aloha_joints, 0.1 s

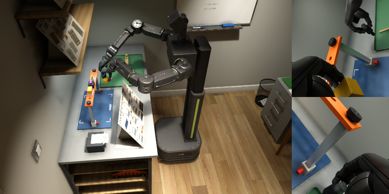R joints 103 30 -121 83 74 -40 52, 649 -131 168, 0 0 -100, 97 23 0, 15, tips 13 24 105, 20 52 105, 6 52 105, -9 36 47, -18 35 42. L joints 97 35 -93 94 72 -58 17, 609 84 260, 17 17 -97, -72 69 0, 25, tips 11 -19 104, 20 -56 105, 5 -57 105, -9 -36 47, -18 -35 43. Torso joints 759. Base. Camera 419 1477 1386, -5 -72 -69, -100 9 -2
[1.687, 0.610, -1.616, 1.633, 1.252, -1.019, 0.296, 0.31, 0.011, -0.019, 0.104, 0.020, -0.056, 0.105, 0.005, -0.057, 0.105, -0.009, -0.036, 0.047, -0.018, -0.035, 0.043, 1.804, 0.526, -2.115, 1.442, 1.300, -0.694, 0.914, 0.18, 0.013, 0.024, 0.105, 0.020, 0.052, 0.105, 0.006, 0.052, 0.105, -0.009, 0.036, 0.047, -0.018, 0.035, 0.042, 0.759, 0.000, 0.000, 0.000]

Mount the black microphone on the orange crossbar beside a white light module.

[1.752, 0.511, -1.615, 1.590, 1.156, -1.188, 0.629, 0.12, 0.014, -0.031, 0.101, 0.019, -0.049, 0.103, 0.005, -0.053, 0.104, -0.009, -0.036, 0.047, -0.018, -0.035, 0.043, 1.804, 0.527, -2.115, 1.442, 1.300, -0.694, 0.913, 0.00, 0.016, 0.039, 0.100, 0.018, 0.041, 0.101, 0.005, 0.048, 0.103, -0.009, 0.036, 0.047, -0.018, 0.035, 0.043, 0.759, 0.000, 0.000, 0.000]
